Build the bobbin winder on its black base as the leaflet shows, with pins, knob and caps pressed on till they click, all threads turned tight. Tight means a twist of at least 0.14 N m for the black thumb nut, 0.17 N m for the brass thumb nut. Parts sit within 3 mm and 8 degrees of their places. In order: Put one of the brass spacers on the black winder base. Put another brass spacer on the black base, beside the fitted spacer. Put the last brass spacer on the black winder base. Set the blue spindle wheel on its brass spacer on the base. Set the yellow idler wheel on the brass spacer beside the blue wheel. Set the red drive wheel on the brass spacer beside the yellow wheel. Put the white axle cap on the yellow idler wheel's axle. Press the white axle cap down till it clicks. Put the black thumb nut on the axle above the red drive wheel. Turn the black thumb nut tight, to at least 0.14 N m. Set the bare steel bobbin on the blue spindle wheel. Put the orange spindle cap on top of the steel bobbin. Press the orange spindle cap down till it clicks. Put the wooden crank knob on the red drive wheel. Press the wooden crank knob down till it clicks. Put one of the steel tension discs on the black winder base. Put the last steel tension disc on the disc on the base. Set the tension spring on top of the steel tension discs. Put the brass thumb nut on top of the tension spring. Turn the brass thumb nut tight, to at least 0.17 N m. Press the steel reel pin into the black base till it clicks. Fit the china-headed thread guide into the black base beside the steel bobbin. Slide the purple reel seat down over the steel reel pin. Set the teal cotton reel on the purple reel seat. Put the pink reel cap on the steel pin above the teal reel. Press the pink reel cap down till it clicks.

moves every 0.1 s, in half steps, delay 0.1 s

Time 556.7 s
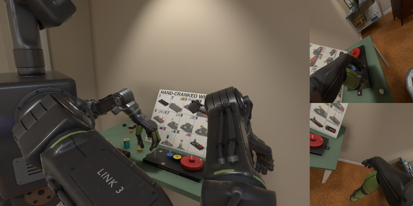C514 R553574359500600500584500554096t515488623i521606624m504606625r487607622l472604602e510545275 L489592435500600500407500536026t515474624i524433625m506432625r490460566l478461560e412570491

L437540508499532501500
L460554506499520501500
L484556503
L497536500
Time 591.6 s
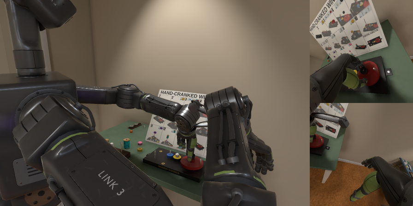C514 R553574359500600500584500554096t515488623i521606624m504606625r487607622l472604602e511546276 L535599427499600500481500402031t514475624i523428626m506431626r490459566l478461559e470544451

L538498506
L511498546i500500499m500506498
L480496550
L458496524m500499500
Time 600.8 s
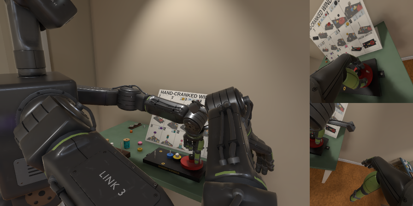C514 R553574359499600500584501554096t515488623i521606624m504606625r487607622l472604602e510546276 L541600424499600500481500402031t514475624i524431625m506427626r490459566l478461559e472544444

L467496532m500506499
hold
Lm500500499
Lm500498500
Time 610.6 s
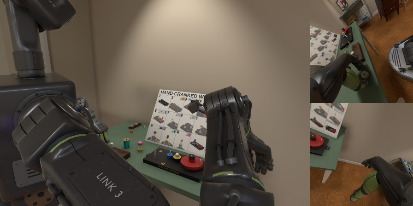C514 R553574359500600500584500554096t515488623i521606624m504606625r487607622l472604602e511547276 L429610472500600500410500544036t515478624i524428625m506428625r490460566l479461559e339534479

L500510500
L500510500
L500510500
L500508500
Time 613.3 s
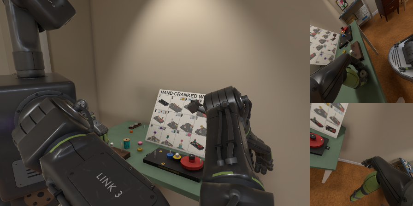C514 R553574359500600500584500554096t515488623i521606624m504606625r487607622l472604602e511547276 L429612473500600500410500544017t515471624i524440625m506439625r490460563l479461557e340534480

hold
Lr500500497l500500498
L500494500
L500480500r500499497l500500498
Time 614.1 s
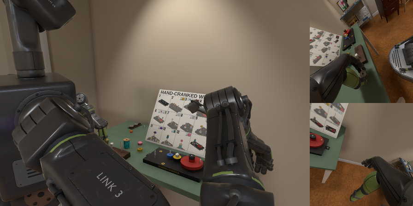C514 R553574359500600500584500554096t515488623i521606624m504606625r487607622l472604602e511547276 L429602473501600500410500544017t515471624i524440625m506439625r490459557l479460552e337534477

L559454479499480501500
L581478474499472501500r499499499l500499499
L595494469500468500500
L600498465500466500500
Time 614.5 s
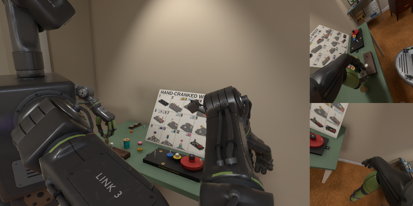C514 R553574359500600500584500554096t515488623i521606624m504606625r487607622l472604602e511547276 L443594468500600500404500528017t515471624i524440625m506439625r490458557l478459551e344534483

L600498465500464500500
L598498466500464500500
L598498466499464499500e645500548
L598498466499464499500e650500533
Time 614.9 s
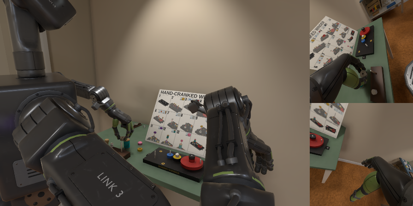C514 R553574359500600500584500554096t515488623i521606624m504606625r487607622l472604602e511547276 L464593460499600500400499503017t515471624i524440625m506439625r490458556l478458551e371535498

L595498466500464500500e652500517
L595498466500464500500
L597498465501466499500
L596498463501466499500
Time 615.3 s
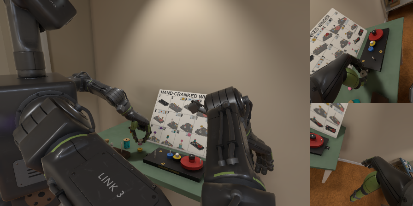C514 R553574359500600500584500554096t515488623i521606624m504606625r487607622l472604602e511547276 L486593453499600500403499477017t515471624i524440625m506439625r490458556l478458551e403535502

L595498466499466499500
L594498467499466499500e619506450
L587500468500468500500e607504445
Re500502500 L568502474501474499500e581504452
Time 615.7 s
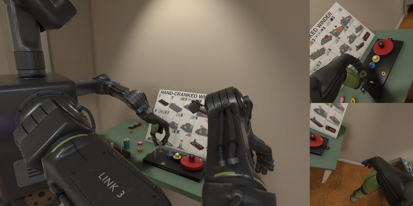C514 R553574359500600500584500554096t515488623i521606624m504606625r487607622l472604602e511547276 L507593446500600500412499453017t515471624i524440625m506439625r490458556l478458551e431537494

L544504483501484499500
L516502494
hold
L497498503499500499500t502488497r500499499
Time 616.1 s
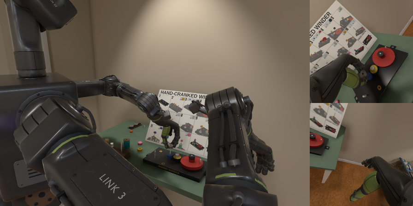C514 R553574359500600500584500554096t515488623i521606624m504606625r487607622l472604602e511547276 L515594443499600500417500445017t515471624i524440625m506439625r490458556l478458551e444538487

hold
hold
hold
hold
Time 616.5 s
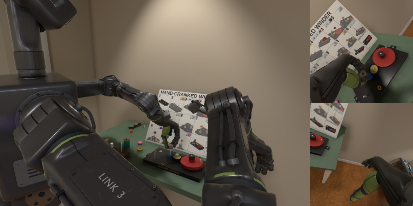C514 R553574359500600500584500554096t515488623i521606624m504606625r487607622l472604602e511547276 L515594443500600500417500445017t516471624i524440626m506439625r490457556l478458550e443538487

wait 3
L496498501
L494498502
hold
hold
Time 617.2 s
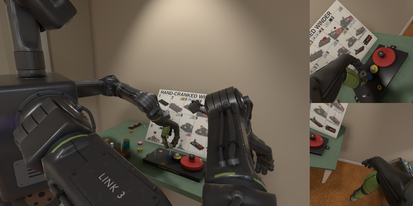C514 R553574359500600500584500554096t515488623i521606624m504606625r487607622l472604602e511547276 L515594443500600500417500445017t516471624i524440626m506439625r490457556l478458550e443538487

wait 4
L497500500
L500504500
L500508500
L500508500
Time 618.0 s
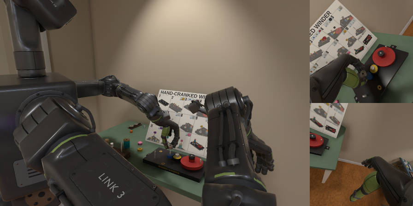C514 R553574359500600500584500554096t515488623i521606624m504606625r487607622l472604602e511547276 L515595443500600500417500445017t516471624i524440626m506439625r490457556l478458550e443539487

L499508501
L499508501
L499506501
L497506500
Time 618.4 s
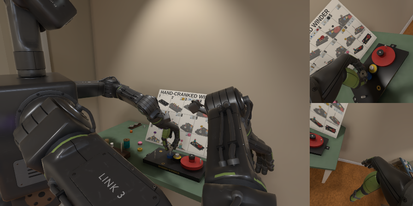C514 R553574359500600500584500554096t515488623i521606624m504606625r487607622l472604602e511547276 L516597443500600500417500445017t516471624i524440626m506439625r490457556l478458550e443540487

L497506500
L497506500
L497508500
L497508500
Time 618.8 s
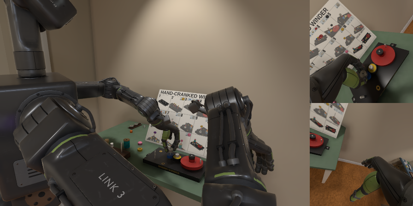C514 R553574359500600500584500554096t515488623i521606624m504606625r487607622l472604602e511547276 L516599443500600500417500445017t516471624i524440626m506439625r490457556l478458550e443541487

L497508500
L497510500
L497510500
L497508500
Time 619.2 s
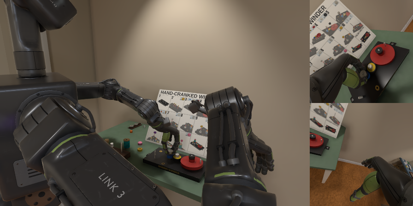C514 R553574359500600500584500554096t515488623i521606624m504606625r487607622l472604602e511547276 L515601443500600500417500445017t516471624i524440626m506439625r490457556l478458550e443542487

L497508500
L497510500
L497506500
L497496500t503488497
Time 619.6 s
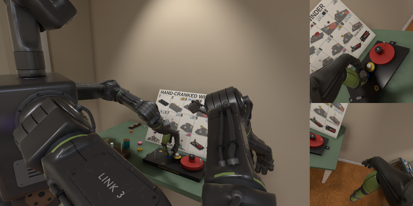C514 R553574359500600500584500554096t515488623i521606624m504606625r487607622l472604602e511547276 L516603443500600500417500445017t515471624i524440625m506439625r490457556l478458550e443544487

hold
hold
L497498500
hold
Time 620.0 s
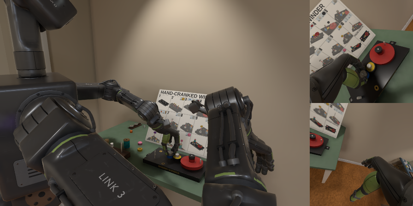C514 R553574359500600500584500554096t515488623i521606624m504606625r487607622l472604602e511547276 L516603443500600500417500445017t516471624i524440626m506439625r490457556l478458550e443543487

hold
Lt501493499i499504499m500503499
Lt500499500i500501500m500501500
Lt500502500i500498500m500498500
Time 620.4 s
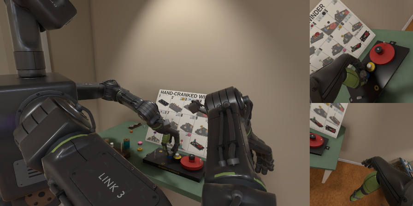C514 R553574359500600500584500554096t515488623i521606624m504606625r487607622l472604602e511547276 L516603443500600500417500445018t516472625i524439626m506439625r490457556l478458550e443543487

Lt500504500i500496500m500496500
Lt500506500i500490500m500492500r500501502l500501501
Li500491500m500493500r500501504l500501503
Lt500501500i500494500r500502507l501502506
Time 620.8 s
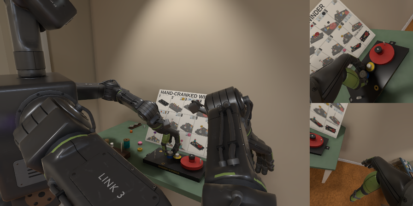C514 R553574359500600500584500554096t515488623i521606624m504606625r487607622l472604602e511547276 L516603443500600500417500445029t516476625i524433626m506433625r490458557l478459551e443543487

Li499499500l500501504
L497490500r500500503
L497474500t499499500r500500502l500500502
L487464509t499496499i500502499m500501500r500501504l501501504
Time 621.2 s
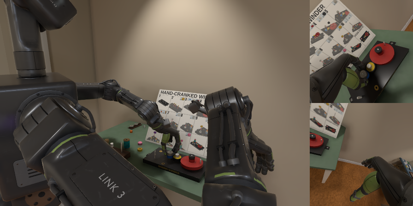C514 R553574359500600500584500554096t515488623i521606624m504606625r487607622l472604602e511547276 L515601443500600499417500445032t516476625i523430626m506430625r490459562l478460556e443543487

L463462528t500492498i500504499m500503499r500501502l501501502
L438470545t500498500i500502500m500501500r500500502l501500502
L419484559t500496500i500502500m500502500r500500499l501500500e415484549
Re500500500 L413494567t500493498i500504499m500503499r500500497l500499498e402488547
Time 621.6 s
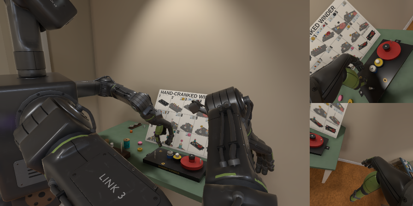C514 R553574359500600500584500554096t515488623i521606624m504606625r487607622l472604602e511547276 L506595450500600500417500445025t515472624i523433625m506432625r490460565l479461559e436540492

L415498573t500502500i501500500m500501500r500500501l500500501e389492540
Re499496499 L424498581501500499500i500499501e386490532
L433502587i500498501m500499501r500500502l500500502
L438500590
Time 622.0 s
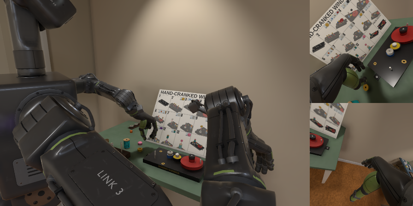C514 R553574359500600500584500554096t515488623i521606624m504606625r487607622l472604602e510546276 L489595466501600500417501445024t515472624i524433626m506433625r490460566l479461560e412537501

L441496593
L441498593
L441498593
L442498594
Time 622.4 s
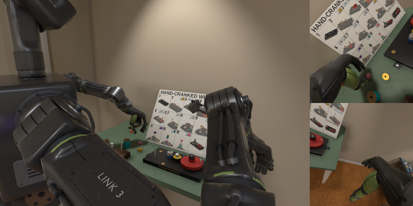C514 R553574359500600500584500554096t515488623i521606624m504606625r487607622l472604602e511547276 L477595486501600500417500445026t515474624i524433626m506433625r490460566l478461560e387536502

L448498598
L456498601501498501500
L467500604
L477504603
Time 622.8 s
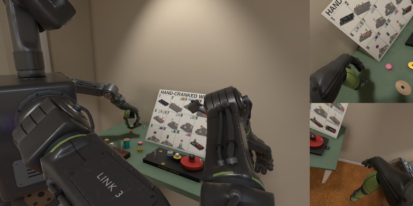C514 R553574359500600500584500554096t515488623i521606624m504606625r487607622l472604602e511547276 L466595508500600500417500444026t515474624i524433626m506433625r490460566l478461560e371535498

L480514601
L484530581e504498504
L492548545
L498544515
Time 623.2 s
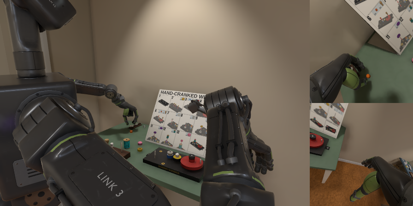C514 R553574359500600500584500554096t515488623i521606624m504606625r487607622l472604602e511547276 L463600527500600500417500444026t515474624i524433626m506433625r490460566l478461560e369535498

L497526500
hold
hold
hold
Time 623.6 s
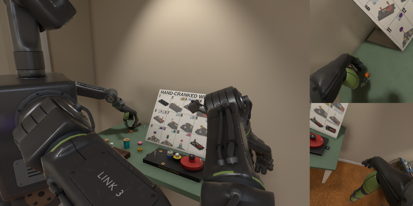C514 R553574359500600500584500554096t515488623i521606624m504606625r487607622l472604602e511547276 L462605528500600500417500444026t515474624i524433626m506433625r490460566l478461560e370536498

hold
hold
L502496496
hold
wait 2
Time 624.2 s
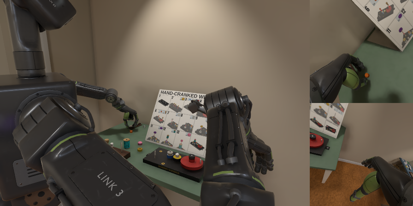C514 R553574359500600500584500554096t515488623i521606624m504606625r487607622l472604602e511547276 L463605528500600500417500444026t515474624i524433626m506433625r490460566l478461560e370536498

L500500500
L500504500
L499510499
L499510499
L499510499
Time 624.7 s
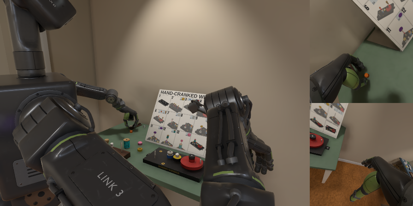C514 R553574359500600500584500554096t515488623i521606624m504606625r487607622l472604602e511547276 L463606528500600500417500444026t515474624i524433626m506433625r490460566l478461560e371536498

L500508500
L500508500
L499510499
L499510499
